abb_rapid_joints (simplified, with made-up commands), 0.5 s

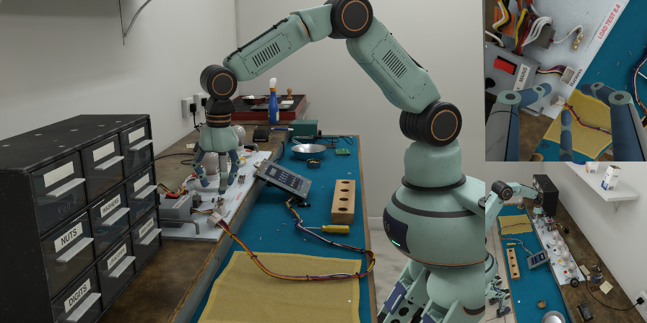R joints -9 29 82 -6 59 -147, 558 66 1028, 5 -6 -100, -93 37 -7, 53, tips 0 -35 146, 30 17 146, -30 17 147. Torso joints 286. Base. Camera 625 1166 1385, -11 -96 -27, -99 13 -4
MoveAbsJ [-8.5,29.3,82.2,-5.8,59.3,-146.6], v10, fine, tool0;
g_MoveTo 52.7;
Set_thumb [0.0,-34.6,146.4];
Set_index [29.5,17.5,146.5];
Set_middle [-29.6,17.1,146.7];
Set_torso [285.9];
Set_base [0.0,0.0,0.0];

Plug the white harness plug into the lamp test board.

MoveAbsJ [-24.7,22.6,104.5,-56.9,42.9,-83.9], v500, fine, tool0;
g_MoveTo 53.3;
Set_thumb [0.0,-34.8,146.3];
Set_index [29.9,17.8,146.4];
Set_middle [-30.1,17.4,146.6];
